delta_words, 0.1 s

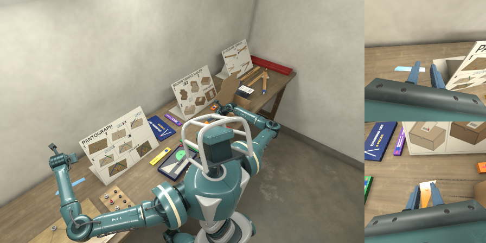R 203 1045 1205, -59 75 31, 46 0 89, 26. L -588 905 699, -30 76 57, 88 -1 48, 26. Base. Camera 1112, 0 67 75, 100 0 0

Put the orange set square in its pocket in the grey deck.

R right 0 open 1 L left 37 down 33 near 13 ccw 3 tipleft 1 B500500500
